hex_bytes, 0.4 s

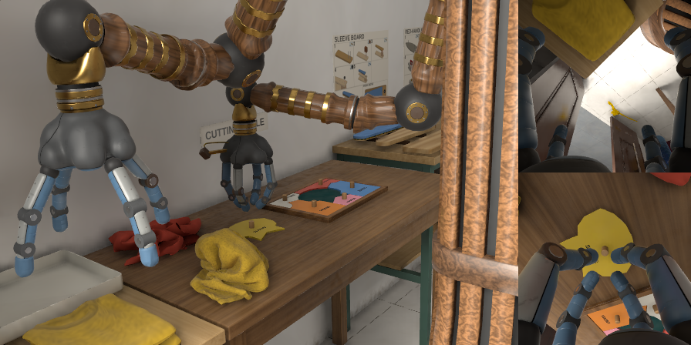R -50 438 1339, 0 100 0, 37 0 93, 32, tips 0 -26 179, 26 0 179, 0 26 178, -25 0 179. L -240 273 718, 0 100 0, 66 0 75, 195, tips 0 110 179, 110 0 179, 0 -110 179, -110 0 179. Base. Camera 514, -2 26 97, 100 6 0

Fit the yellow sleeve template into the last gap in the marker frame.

8038049BE800800800D57800800800800800800800800800800800800800800800800800800000800800800800800800800800800800800800800800800
